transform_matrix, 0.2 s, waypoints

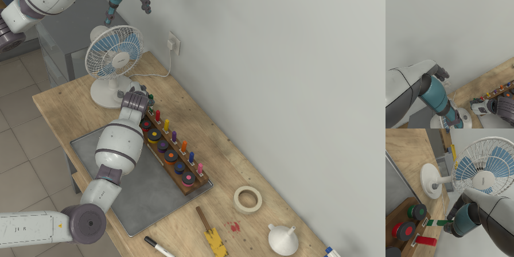R 895 67 150, 70 2 -72, 4 100 6, 2, tips 23 42 154, 24 74 156, 9 54 84. L 817 92 581, 0 0 -100, -100 0 0, 119, tips 21 14 152, 30 -130 154, 6 -130 154. Base. Camera 283 -814 1371, 44 43 -79, 79 -60 12
right matrix: -0.715 0.036 0.698 0.895 0.068 0.997 0.018 0.067 -0.696 0.061 -0.716 0.150; gripper: 0.002; thumb: 0.023 0.042 0.154; index: 0.024 0.074 0.156; middle: 0.009 0.054 0.084
left matrix: -0.001 -1.000 -0.004 0.817 -1.000 0.001 -0.003 0.092 0.003 0.004 -1.000 0.581; gripper: 0.119; thumb: 0.021 0.014 0.152; index: 0.030 -0.130 0.154; middle: 0.006 -0.130 0.154
base: 0.000 0.000 0.000

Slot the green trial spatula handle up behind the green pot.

right matrix: -0.715 0.019 0.699 0.895 0.068 0.997 0.043 0.067 -0.696 0.078 -0.714 0.143; gripper: 0.000; thumb: 0.024 0.048 0.153; index: 0.025 0.068 0.154; middle: 0.009 0.054 0.083
left matrix: -0.001 -1.000 -0.004 0.817 -1.000 0.001 -0.002 0.092 0.003 0.004 -1.000 0.581
